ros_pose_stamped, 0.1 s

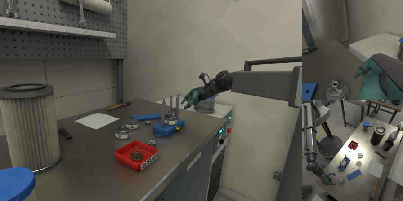R 771 -416 71, 46 46 -76, 70 -72 -1, 40, tips 15 7 122, 15 88 122, 6 36 86, -9 31 79, -18 32 71. Base. Camera 330 340 319, 64 -72 -26, -74 -67 4
pose: {position: {x: 0.7710, y: -0.4160, z: 0.0711}, orientation: {x: -0.870, y: -0.350, z: -0.321, w: 0.136}}
gripper: {position: 0.0398}
thumb: {thumb_x: 0.0150, thumb_y: 0.0071, thumb_z: 0.1218}
index: {index_x: 0.0149, index_y: 0.0878, index_z: 0.1222}
middle: {middle_x: 0.0062, middle_y: 0.0361, middle_z: 0.0864}
ring: {ring_x: -0.0087, ring_y: 0.0314, ring_z: 0.0788}
little: {little_x: -0.0180, little_y: 0.0319, little_z: 0.0707}
base: {forward: 0.0000, left: 0.0000, turn_left: 0.000}

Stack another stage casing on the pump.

pose: {position: {x: 0.7948, y: -0.4217, z: 0.0589}, orientation: {x: -0.861, y: -0.375, z: -0.316, w: 0.139}}
gripper: {position: 0.0399}
thumb: {thumb_x: 0.0148, thumb_y: 0.0064, thumb_z: 0.1220}
index: {index_x: 0.0148, index_y: 0.0881, index_z: 0.1220}
middle: {middle_x: 0.0061, middle_y: 0.0361, middle_z: 0.0866}
ring: {ring_x: -0.0091, ring_y: 0.0317, ring_z: 0.0773}
little: {little_x: -0.0175, little_y: 0.0320, little_z: 0.0712}
base: {forward: -0.0002, left: 0.0000, turn_left: 0.000}
